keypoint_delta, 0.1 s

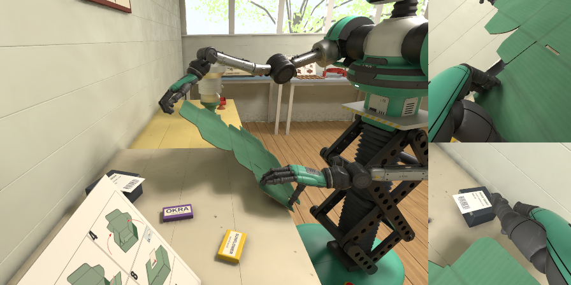R -113 233 788, 3 98 -21, -93 -5 -35, 0, tips 64 96 79, 23 80 105, 5 84 111, -13 78 106, -32 69 91. L 190 432 625, -64 76 10, 75 65 -13, 96, tips 15 12 123, 21 -101 126, 4 -106 126, -12 -107 122, -28 -104 102. Base. Camera 470, -1 40 92, 100 1 0

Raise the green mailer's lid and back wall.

R507517499498500500498500500t500501500i500500500m500500500r500500500l500500500 L498504500498500499499498500t498497501i501496498m500501500 B500500500
